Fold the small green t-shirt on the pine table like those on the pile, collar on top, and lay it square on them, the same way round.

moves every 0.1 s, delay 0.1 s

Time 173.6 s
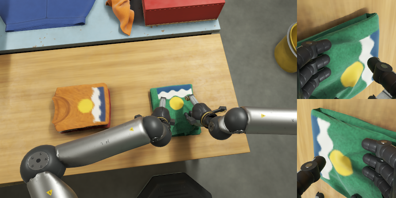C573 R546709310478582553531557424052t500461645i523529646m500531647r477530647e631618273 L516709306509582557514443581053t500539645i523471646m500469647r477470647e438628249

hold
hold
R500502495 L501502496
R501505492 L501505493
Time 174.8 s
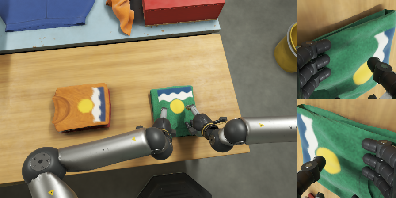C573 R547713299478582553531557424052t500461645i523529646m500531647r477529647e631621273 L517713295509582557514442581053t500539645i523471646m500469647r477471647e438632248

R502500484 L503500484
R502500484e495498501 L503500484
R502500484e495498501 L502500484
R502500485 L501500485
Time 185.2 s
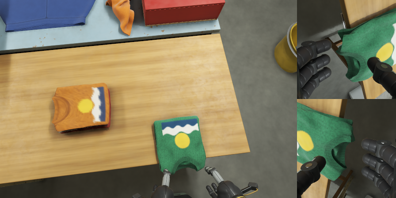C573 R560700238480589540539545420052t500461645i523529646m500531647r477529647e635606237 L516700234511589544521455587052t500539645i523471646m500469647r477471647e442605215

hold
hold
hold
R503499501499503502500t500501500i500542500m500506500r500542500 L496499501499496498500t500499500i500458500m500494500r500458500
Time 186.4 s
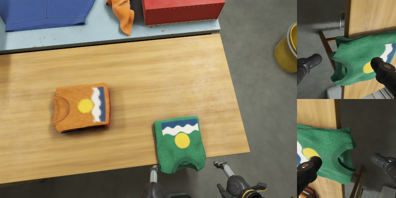C573 R568699242476591535513539409069t500455645i523603629m500542647r477602630e653609229 L508699237514590542485460590069t500544645i523397629m500457647r477397629e429608204

R510499505495509506500 L491499503498487492500
R511499505495510506500 L491499503498487492500
R510499505495511506500 L491499503497487492500
R510499505494511506500r500501500 L490499503497486492500
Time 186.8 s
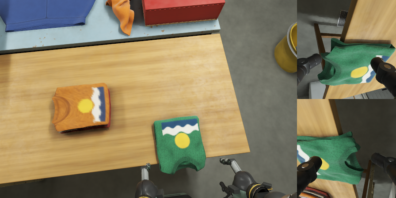C573 R572699244473591532495532405069t500455645i523603629m500542647r477602629e662611222 L504699239516590541463467587069t500544645i523397629m500457647r477397629e423611198

R509499505494511507500 L491499503497486492500e490502487
R509499505495511507500 L492499502497486492500e491502489
R509499504495511507500 L492499502498485491500e490503487
R509500503494511507500 L493500502498485491500e491504488
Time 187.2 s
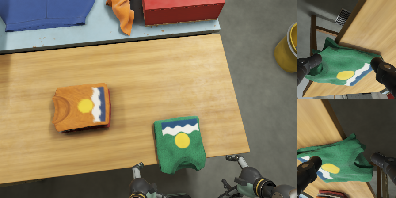C573 R576699246469590529476522405069t500455645i523603629m500542647r477603629e669612216 L500699241519589541441477577069t500544645i523397629m500457647r477397629e418612192

R508500503494512507500 L493500501497485491500e492505489
R507499504494512507500 L494499502497485490500e492502489
R507499503494512507500 L494500501497484490500e492503490
R506498502494512507500 L495499501497484491500e495504491
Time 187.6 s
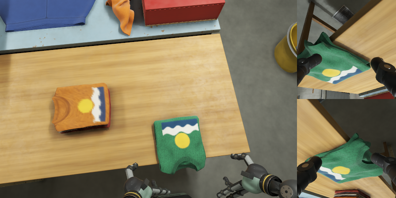C573 R579699248464589527458510410069t500455645i523603629m500542647r477603629e674614210 L498699242522588542422490561069t500544645i523397629m500457647r477397629e415613187

R505500502493512507500 L496500500497484491500
R504500502494512507500 L497499501497484490500
R503499501494512507500 L498499500497484490500
R502499500493512508500 L499500499497485490500
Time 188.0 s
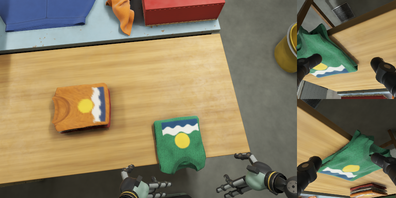C573 R581699249459588525441495419069t500455645i523603629m500542647r477603629e678616205 L496699242524587543409505540069t500544645i523397629m500457647r477397629e413615183

R502500499492512508500 L499500499497485489500
R501500499491512508500 L500500499497485488500
R500501499491511508500e503501495 L501501498497486488500
R500502499491511508500 L501502498497487487500
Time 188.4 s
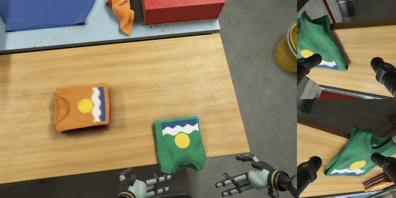C573 R581699249453586522430480431069t500455645i523603629m500542647r477603629e680617202 L496699242528585544404521521069t500544645i523397629m500457647r477397629e411617179

R501502499490511508500 L501503498497487487500
R500503498490511509500 L502504497498486488500
R500504499491511509500 L504505496498486488500
R501505499490511508500 L504506496497487487500
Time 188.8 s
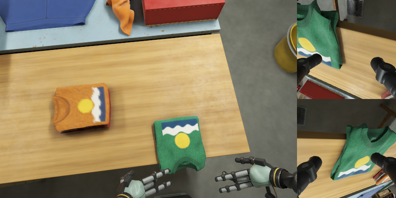C573 R581701249445581518423459451069t500455645i523603629m500542647r477603629e682619198 L498701241535580548409542497069t500544645i523397629m500457647r477397629e408621172

R501506498490511508500 L504507497498487488500
R500507498491511508500 L504508496498487488500
R500507498491510508500 L505508496498487488500
R500507498491510508500 L505508496498488488500
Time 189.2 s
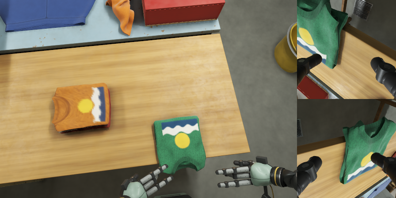C573 R581704248438577516423444471069t500455645i523603629m500542647r477603629e683621196 L500705240540576552421557477069t500544645i523397629m500457647r477397629e407625168

R500508498492510507500 L506509496498488489500
R500509498492510507500 L506509495498488489500e500507498
R500509499492509507500 L506509495498488489500
R500509498492509507500 L506510496498489489500
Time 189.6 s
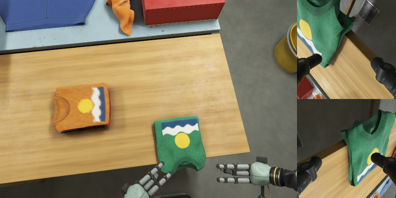C573 R581708248432572516427433490069t500455645i523603629m500542647r477603629e684624194 L502709239542571557438568461069t500544645i523397629m500457647r477397629e407629167

R500509498492509507500 L507510496498489490500
R500509499492509507500 L507510495498489490500
R499509499493508506500e499504501 L507510495499490491500
R499509499494507506500e499504501 L506510495500491492500
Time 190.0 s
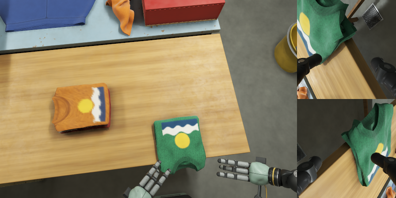C573 R581712248427567517434426508069t500455645i523603629m500542647r477603629e684626193 L505713238543566562456575450069t500544645i523397629m500457647r477397629e408634167

R498510499496506507500e498505502 L507511495501491492500
R495515499499504507500 L509514495504491493500
R492519499501501508500 L509516495507492495500
R490521499502500508500 L510518494507492496500
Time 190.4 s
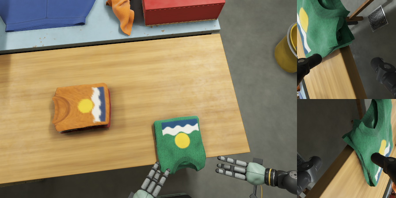C573 R578719248421559519443419514070t500455645i523603629m500542647r477603629e683630195 L509719236541559570471581449069t500544645i523397629m500457647r477397629e411644168

R490519499502500507500 L509517494507493497500
R494511499 L505510496505496499500
R498503499501500501500 L501503498502498500500
hold
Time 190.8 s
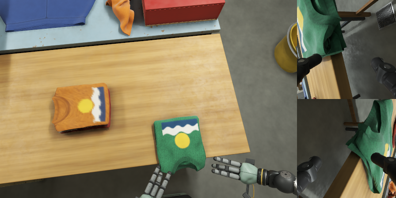C573 R575724248418553520448415513070t500455645i523603629m500542647r477603629e680635197 L511724235537553576477585452069t500544645i523397629m500457647r477397629e416654169

hold
R497500501500498500500t500498500m500502500 L502499501t500502500m500498500
R493500504500496500500t500495500m500506500 L504500503t500506500m500495500
R490500506500495500500t500492500m500509500 L505500505t500509500m500491500
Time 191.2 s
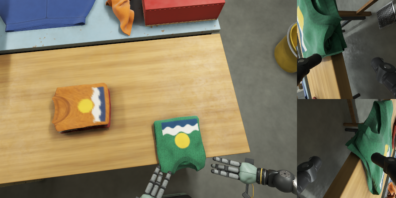C573 R574724249417553518448415511073t500454645i523603629m500544647r477603629e679635199 L512724236537553576477585452073t500546645i523397629m500456647r477397629e416654169

R489500506500494500500t500492500m500509500 L506500507t500509500m500491500
R489500505500493500500 L506499508m500494500
R488500505500494500500 L505499508
R487500505500496500500m500501500 L506500509
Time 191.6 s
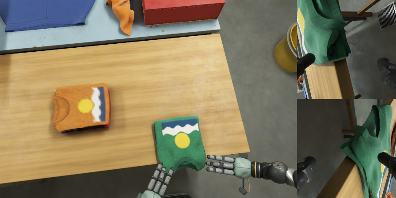C573 R569725251416553510447415506088t500447645i523603629m500553647r477603629e675637205 L515724239537553576477585452089t500554645i523397629m500447647r477397629e418656172

R488501505 L506501510e505500512
R489501504 L505500511e505499512
R489501504 L505500511e504500510
R490500503 L504500510e504500508
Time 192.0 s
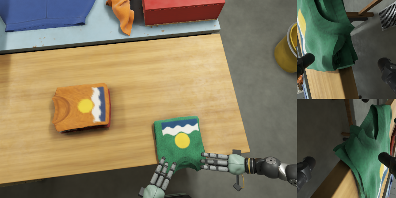C573 R564726254416553508447415505089t500446645i523603629m500553647r477603629e671639209 L517725244537553576477585452090t500554645i523397629m500447647r477397629e420656177

R492500502 L503501508e503500507
R495500501
hold
L500498499
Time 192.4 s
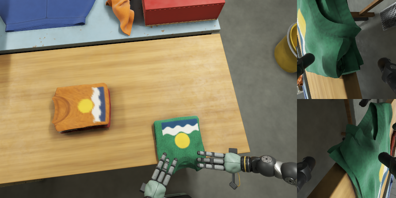C573 R562726255416553508447415505089t500446645i523603629m500553647r477603629e670639210 L518725247537553576477585452090t500554645i523397629m500447647r477397629e421656178

hold
L500499500
R498500501500501500500 L502500502
R496500503500503500500 L503500504
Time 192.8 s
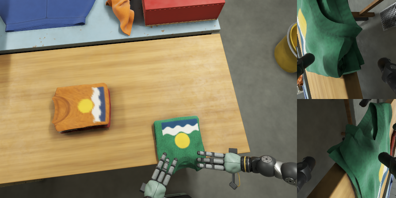C573 R561726255416553509447415506089t500446645i523603629m500553647r477603629e670640210 L518725247537553576477585452090t500554645i523397629m500447647r477397629e421656179

R495499504500504500500 L504499505
R494499504500504500500 L504499505
R493499504500504500500 L504499505
R493499503500504500500 L504499505
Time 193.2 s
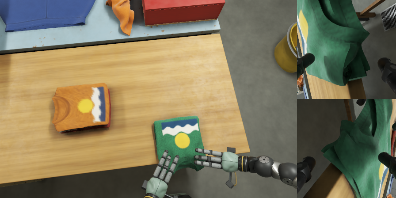C573 R559726257416553514448415509089t500446645i523603629m500553647r477603629e669641211 L520725250537553576477585452090t500554645i523397629m500447647r477397629e423657181

R492499501501503500500 L504499505
R491499500501502500500e495501505 L503499504
R491499500500502500500 L503499503
R492499499 L503498503
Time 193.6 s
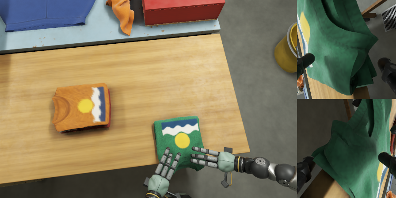C573 R555726258417553517448415511089t500446645i523603629m500553647r477603629e667642212 L521725252537553576477585452090t500554645i523397629m500447647r477397629e424657182

R492499499 L502498503
R492498499 L502498502
R492498499 L502498501
R494498499 L501498501
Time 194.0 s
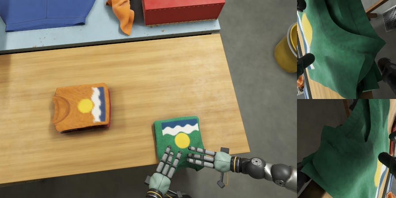C573 R551726258417553517448415511089t500446645i523603629m500553647r477603629e665643214 L522725254537553576477585452090t500554645i523397629m500447647r477397629e425657183

R497498499 L500498500
R499499499
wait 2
R500498499 L501498499
R499496498 L501497500
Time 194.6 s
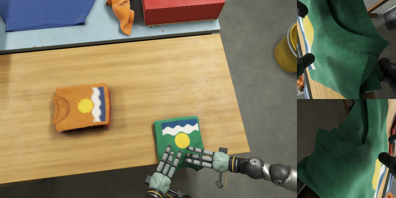C573 R551725258417553517448415511089t500446645i523603629m500553647r477603629e665643214 L523724254537553576477585452090t500554645i523397629m500447647r477397629e425657183

R499495497 L501496500
R499495497 L500496499
R500495496 L500495499
R500495496 L500494499
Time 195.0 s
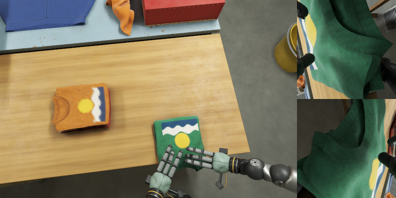C573 R550724257417553517448415511089t500446645i523603629m500553647r477603629e666642213 L523723254537553576477585452090t500554645i523397629m500447647r477397629e424656184

R500495496 L500494499
R500494495 L500495499
R500494496 L500494499
R501494497 L500494499
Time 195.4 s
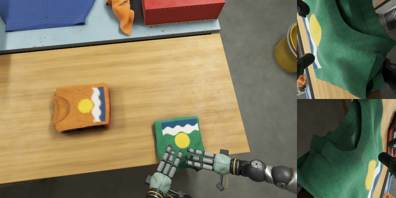C573 R550722256417553517448415511089t500446645i523603629m500553647r477603629e667641213 L523721254537553576477585452090t500555645i523397629m500447647r477397629e424655183

R500493497 L500494499e499495503
R500492498 L500493499
R500493499 L500493500
R500494499 L500495500
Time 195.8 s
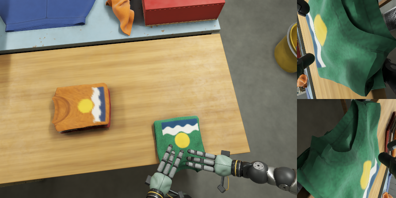C573 R551719255417553518448415511089t500446645i523603629m500553647r477603629e668640212 L523718254537553576477585452090t500555645i523397629m500447647r477397629e423654184

R500493498 L500495499
R500493498 L500494499
R500494499 L500495499
R500495499 L500495499
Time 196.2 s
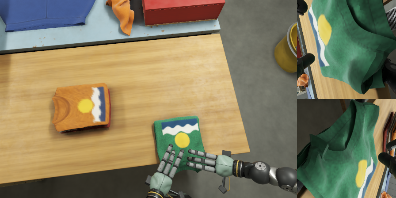C573 R551716255417553517448415511089t500446645i523603629m500553647r477603629e669639212 L523716254537553576476585452090t500555645i523397629m500447647r477397629e422653184

R500495499 L500496499
R500495499 L500497499
L500498499
hold
